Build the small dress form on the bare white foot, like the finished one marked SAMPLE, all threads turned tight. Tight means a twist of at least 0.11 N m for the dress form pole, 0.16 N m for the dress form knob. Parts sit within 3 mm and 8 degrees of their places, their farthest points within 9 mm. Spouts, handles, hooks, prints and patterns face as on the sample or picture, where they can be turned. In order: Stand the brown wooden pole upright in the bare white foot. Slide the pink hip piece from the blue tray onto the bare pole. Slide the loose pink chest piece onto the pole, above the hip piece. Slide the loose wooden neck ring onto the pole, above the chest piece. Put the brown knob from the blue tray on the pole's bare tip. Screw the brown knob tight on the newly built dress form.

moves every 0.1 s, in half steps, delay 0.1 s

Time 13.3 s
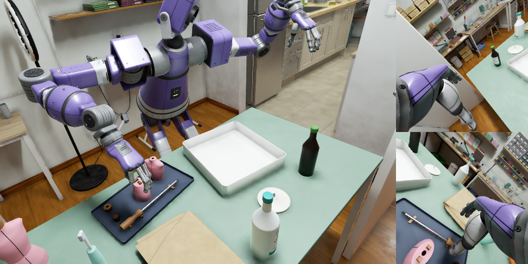C533 R440627385495600495577500437082t515498624i524593626m506597625r490541566e360564439 L602573514500600500447500585096t515512623i521394624m504394625r487393622e572585574

R500570500t500514500i500488500m500488500
R500554500t500512500i500488500m500488500
R500534500t500511500i500488500m500488500
R502516500t500510500i500494500m500488500
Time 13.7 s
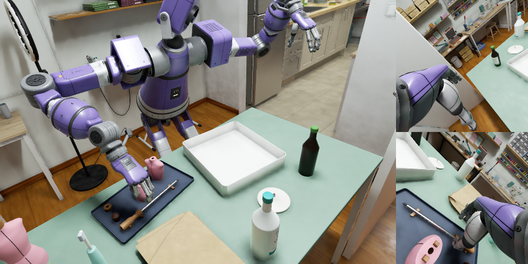C533 R440642385495600495578500437049t515515624i524576626m506580625r490541566e362568436 L602573514500600500447500585096t515512623i521394624m504394625r487393622e572585574

Rt500509500i500494500m500495500
Rt500503500m500495500
Rt500503500
R498502500t500503499i500497499m500497499
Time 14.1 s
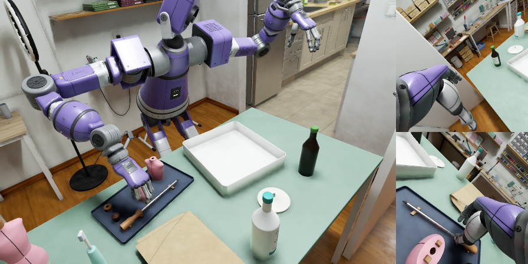C533 R440644385496600495578500437029t515525624i524568626m506570625r490541566e362569436 L602573514500600500447500585096t515512623i521394624m504394625r487393622e572585574

R498508500t500501500i500500499m500499500
R498518498500502500500t500503499i500499499m500498499
R498532498t500507499i499497500m500496499r500500498
R498542498t501513497i499494499m500494498r500500497
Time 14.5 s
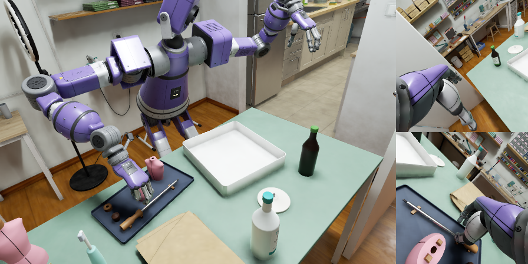C533 R440645385495600495578500437025t515526624i524566625m506567625r490541566e362570436 L602573514500600500447500585096t515512623i521394624m504394625r487393622e572585574

R498546498t500498501i500502501m500501501r500500501
R498544500r500500502
R500532500
R500518500
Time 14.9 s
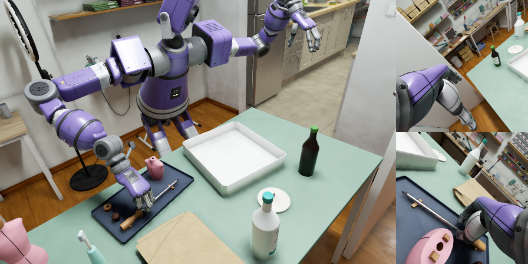C533 R439655384495600495577500437020t515530624i523565625m506565625r490540566e364573434 L602573514500600500447500585096t515512623i521394624m504394625r487393622e572585574

hold
R500502500
hold
Rt500506500i500494500m500495500
hold
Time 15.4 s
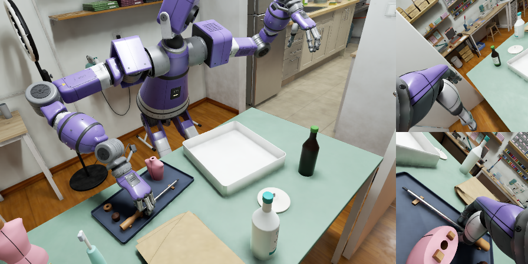C533 R439657384496600495577500437025t515527625i524567626m506566625r490541566e364575433 L602573514500600500447500585096t515512623i521394624m504394625r487393622e572585574

Rt500506500i500494500m500495500
Rt500505500i500494500m500495500
Rt500505500i500494500m500495500
Rt500505500i500494500m500495500
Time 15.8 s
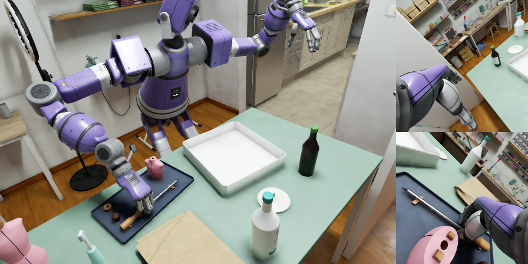C533 R439657384495600495577500437013t515533625i524561626m506561625r490541566e364575433 L602573514500600500447500585096t515512623i521394624m504394625r487393622e572585574

Rt500505500i500493500m500495500
Rt500502499i500497499m500499499
Rt500508497i499496498m500497498r500500499
Rt501514495i498494497m500495497r500500497
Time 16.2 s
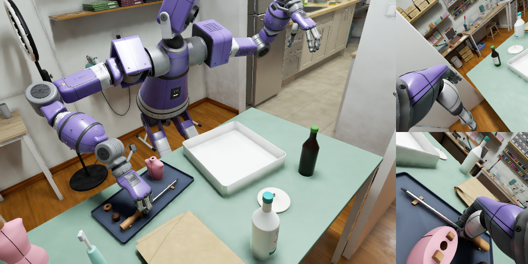C533 R440657384496600494577500437006t515535625i525556627m506556626r490541566e364575433 L602573514500600500447500585096t515512623i521394624m504394625r487393622e572585574

Rt502517494i498492497m500493497
R500500500r500500497
R500498500i498491497r500500497
R500492500
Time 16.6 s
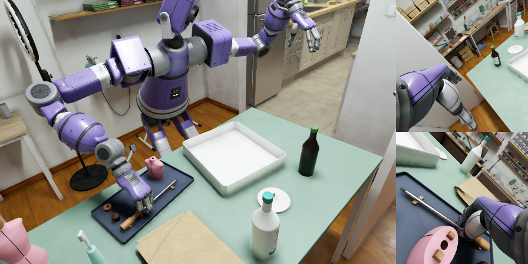C533 R439657384495600495577500437004t515537624i524556626m507556625r490541563e364575433 L602573514500600500447500585096t515512623i521394624m504394625r487393622e572585574

R500480500r500500497
R500468500
R500460500r500501497
R500458500
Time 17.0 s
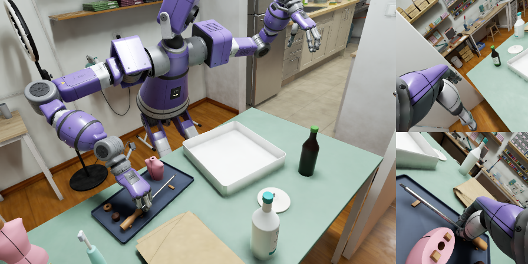C533 R439654384495600495577500437004t515537624i524555626m507556626r490541560e363573434 L602573514500600500447500585096t515512623i521394624m504394625r487393622e572585574

R500464500
R500474500r500501498
R500486500
hold
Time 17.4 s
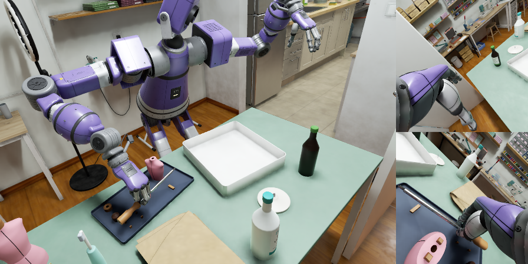C533 R439647384496600495577500437004t515537624i524555626m507556626r490542557e362570436 L602573514500600500447500585096t515512623i521394624m504394625r487393622e572585574

hold
hold
R506490504502502494500
R512478508506504488500
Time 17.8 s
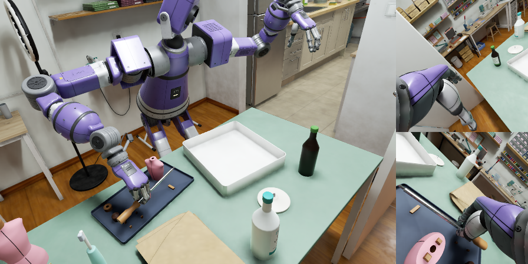C533 R439646384496600495577500437004t515537624i524555626m507556626r490542556e362569436 L602573514500600500447500585096t515512623i521394624m504394625r487393622e572585574

R519460515515506477500
R529446521521506465500
R537432525524506455500e487478522
R545426526526504449500
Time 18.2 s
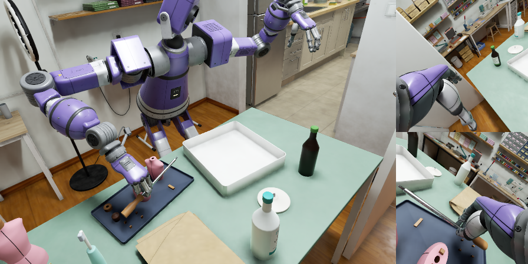C533 R444639388511599504575495434004t515537624i524555626m507556626r490542556e361566438 L602573514500600500447500585096t515512623i521394624m504394625r487393622e572585574

R555434520526500451500
R570450513528496453500
R592470503528488457500
R606484496527482461500
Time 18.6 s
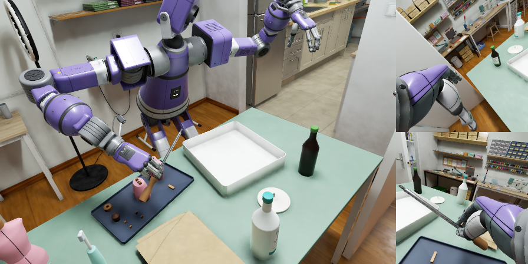C533 R456626393543588521570482431004t515537624i524555626m507556625r490542556e360566439 L602573514500600500447500585096t515512623i521394624m504394625r487393622e572585574

R618494490527478463500
R625498489529478465500
R627500489529476467500
R625500489529476467500e614606446
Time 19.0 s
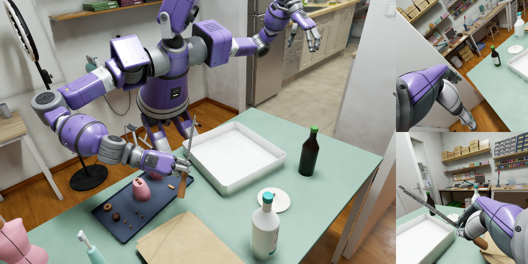C533 R477623392558570541574477437004t515537624i524555626m507556625r490542556e373582425 L602573514500600500447500585096t515512623i521394624m504394625r487393622e572585574

R627500487529478469500t503515495i498491496m499493496r500501499e631614463
R627502487531482475500e643602473
R627502485535490483500e647574480
R627502483538498493500e639542483
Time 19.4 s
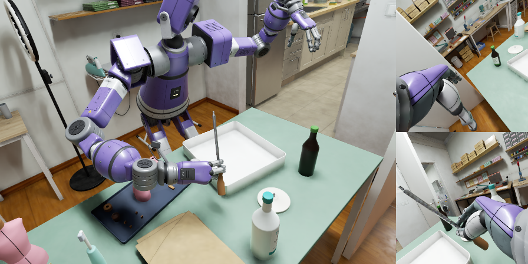C533 R506622390561543566579473445004t515537624i524555626m506556625r490543555e400604416 L602573514500600500447500585096t515512623i521394624m504394625r487393622e572585574

R625502481540506504500e625514487
R621506481542512510500e614498490
R609510480538516509500
R593516483532516507500
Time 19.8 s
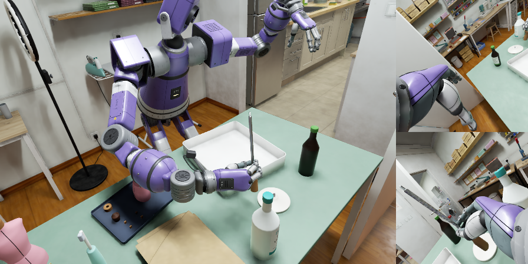C533 R532622387563522575578490438004t515536624i524555626m506556625r490543555e426609413 L602573514500600500447500585096t515512623i521394624m504394625r487393622e572585574

R564528488524512505500
R536532491514508505500
R516530495506504502500
R504518498
